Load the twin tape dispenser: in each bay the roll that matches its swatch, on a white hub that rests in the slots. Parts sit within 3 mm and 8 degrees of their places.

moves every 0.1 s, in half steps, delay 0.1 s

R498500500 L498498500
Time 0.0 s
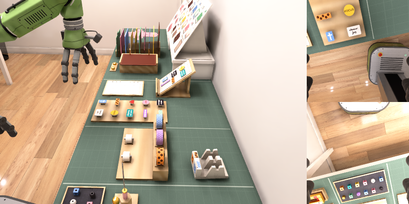C535 R409594335500600500526500597126t518426647i518574647m482574647r482426647e338559323 L438594435500600500474500403126t518574647i518426647m482426647r482574647e367556420

B503501501
B509505502
B518511504
B527517507
B536521509
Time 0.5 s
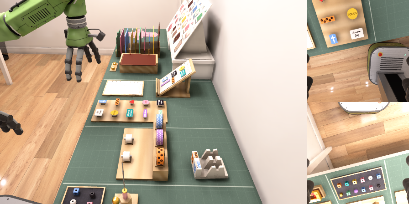C535 R414593337501600500525499597126t518426647i518574647m482574647r482426647e343559325 L442593437501600500475500403126t518574647i518426647m482426647r482574647e371556421

R510502503 B543525510
B548529511
B551531513
L498500500 B554532514
B555533514
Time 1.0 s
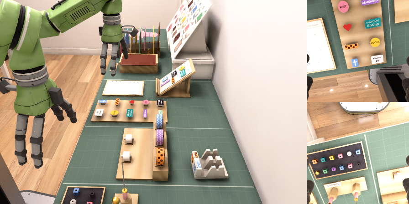C535 R446594350500600500521500598126t518426647i518574647m482574647r482426647e372559333 L469594451500600500480500402126t518574647i518426647m482426647r482574647e396556431

B555533513
B552531513
B548529512
B544526511
B538522509
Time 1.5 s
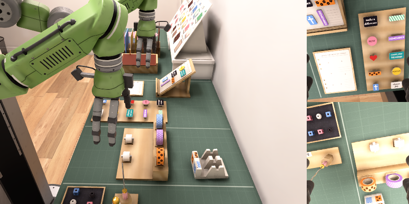C535 R479594366500600500516500599126t518426647i518574647m482574647r482426647e406559346 L498594469500600500484500401126t518574647i518426647m482426647r482574647e425556445

B530518507
B521513505
B513507504
hold
hold
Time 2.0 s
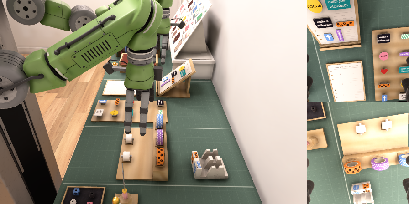C535 R494594374500600500514500599126t518426647i518574647m482574647r482426647e423559353 L509594477500600499487499401126t518574647i518426647m482426647r482574647e439556452

hold
hold
hold
hold
hold
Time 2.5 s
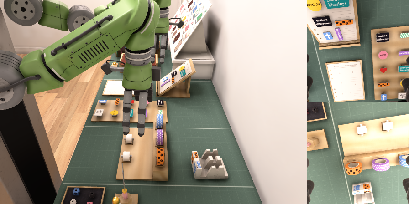C535 R493593373500600500514500599126t518426647i518574647m482574647r482426647e424559353 L509594476500600500487500401126t518574647i518426647m482426647r482574647e440556452

hold
hold
R488504499t500501500i500499500m500499500r500501500
R484512501500498498500t500507500i500494500m500494500r500506500
R480520505500496498500t500512500i500488500m500488500r500512500
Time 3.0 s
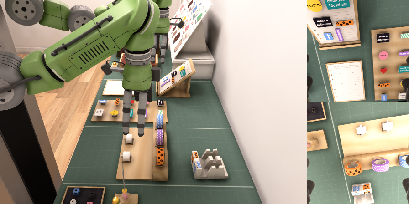C535 R492594373500600500514500599126t518427647i518573647m482573647r482427647e423559353 L509594476500600500487500401126t518574647i518426647m482426647r482574647e440556452

R474524506500494500500t500511500i500489500m500489500r500511500
R468528506500494500500t500509499i500489499m500489499r500511499
R464532506500494498500t500506500i500489500m500489500r500511500e465520488
R462532506500494498500t500505500i500489500m500489500r500511500e461512486
R464532506500494498500t500505500i500488500m500488500r500512500e463510486
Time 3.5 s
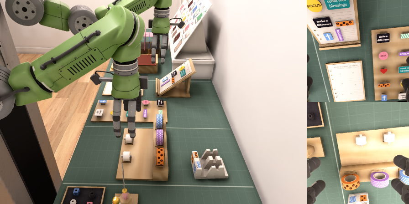C535 R484602375501600500508500600097t518443647i518555647m482555647r482445647e416565351 L509594476500600500487500401126t518574647i518426647m482426647r482574647e440556452

R463534508500494498500t500507500i500489500m500489500r500511500
R466536506500494498500t500508500i500489500m500489500r500511500
R472536506500494498500t500509500i500488500m500488500r500512500
R476540505500494498500t500509500i500488500m500488500r500512500
R480540503t500509500i500488500m500488500r500512500
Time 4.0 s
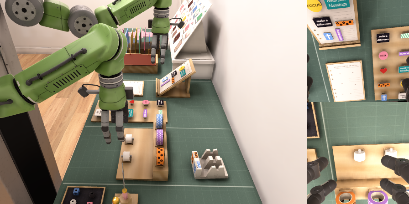C535 R475613377504600500502500600065t518455647i518536647m482536647r482464647e405571346 L509594476500600500487500401126t518574647i518426647m482426647r482574647e440556452

R484540503t500508500i500495500m500495500r500505500
R490540501t500511500i500495500m500495500r500505500
R496540500t500512500
R498536500t500506499i500488497m500488497r500512497
R498530500t500501500i500499500m500499500r500501500
